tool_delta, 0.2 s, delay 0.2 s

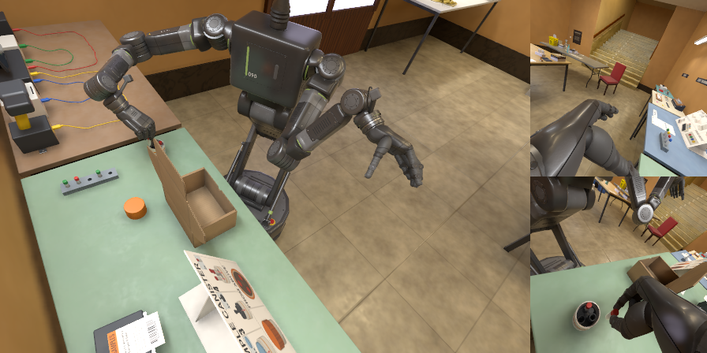R -336 729 766, 3 99 10, 95 0 -32, 2, tips 14 34 124, 16 56 125, 6 45 64, -10 42 56, -22 41 51. L 383 464 431, -10 51 -85, -98 12 19, 96, tips 15 12 123, 21 -106 124, 4 -106 125, -13 -107 122, -28 -104 102. Base. Camera 1648, 11 76 65, 99 -14 0

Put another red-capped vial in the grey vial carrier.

R519500527500500500498t502513496i502488496m500500499r500500500l500501500 L500500499500500500500 B500500500
